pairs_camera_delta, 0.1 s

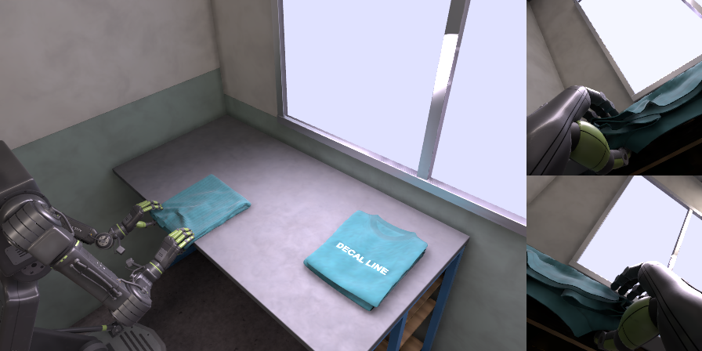R -290 241 1480, 60 -15 79, 23 -91 -34, 63, tips 15 8 125, 21 86 126, 4 87 126, -13 85 122, -27 86 109. L -424 160 1609, 78 -2 62, -25 91 34, 45, tips 16 -20 124, 21 -80 125, 4 -81 125, -13 -80 122, -28 -80 110. Base. Camera 1061, -7 -80 -60

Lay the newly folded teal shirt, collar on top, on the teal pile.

R: position x=+0 y=-1 z=+0 grip=-3 thumb thumb_x=+0 thumb_y=+1 thumb_z=+0 index index_x=+0 index_y=-2 index_z=+0 middle middle_x=+0 middle_y=-2 middle_z=+0 ring ring_x=+0 ring_y=-1 ring_z=+0 little little_x=+0 little_y=+0 little_z=-1 | L: position x=+0 y=+0 z=+0 grip=+4 thumb thumb_x=-1 thumb_y=+5 thumb_z=+0 index index_x=+0 index_y=-2 index_z=+1 middle middle_x=+0 middle_y=+0 middle_z=+0 ring ring_x=+0 ring_y=-1 ring_z=+0 little little_x=+0 little_y=-3 little_z=+0
